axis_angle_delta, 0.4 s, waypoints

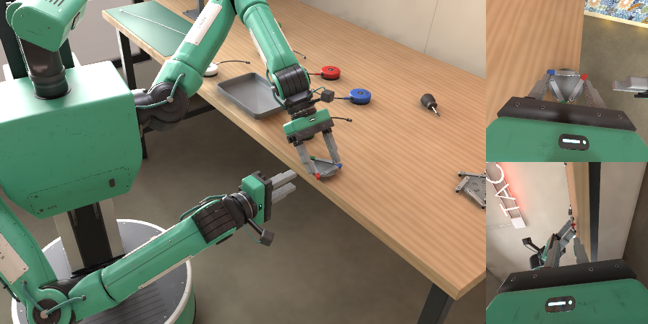R 409 422 33, -18 98 1, 0 1 -100, 28. L 380 534 27, 66 7 -75, 10 -99 0, 69. Camera 1070 -41 703, -70 37 -61, 46 89 0

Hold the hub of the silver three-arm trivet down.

right position: 0.0 0.0 0.0
left position: -0.3 -0.1 -0.7; rotation: -0.04 0.03 1.00 1.5; gripper: 6.1
